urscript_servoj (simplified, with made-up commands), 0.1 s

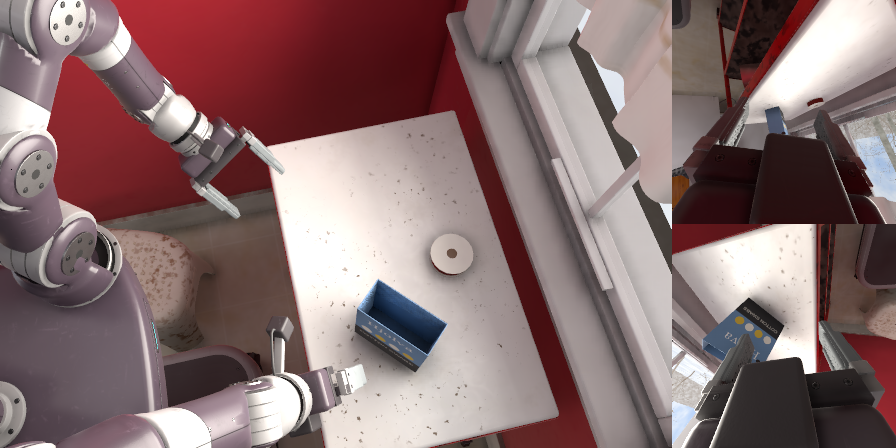R joints -24 -7 40 120 31 2 82, 375 -47 906, 39 19 -90, -92 2 -39, 94. L joints 53 13 31 128 79 44 -19, 328 291 881, 53 -42 -73, 83 43 36, 94. Torso joints 637. Camera 369 -164 1784, 8 37 -92, 98 -22 0
right: servoj([-0.4112, -0.1274, 0.6954, 2.1007, 0.5394, 0.0307, 1.4280])
right: rq_move(0)
left: servoj([0.9224, 0.2214, 0.5361, 2.2285, 1.3847, 0.7669, -0.3272])
left: rq_move(0)
set_torso([0.637])

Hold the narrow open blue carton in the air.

right: servoj([-0.4383, -0.3360, 1.0009, 1.9484, 0.5709, -0.0010, 1.3695])
left: servoj([0.9304, 0.2241, 0.5310, 2.2261, 1.3733, 0.7682, -0.3216])
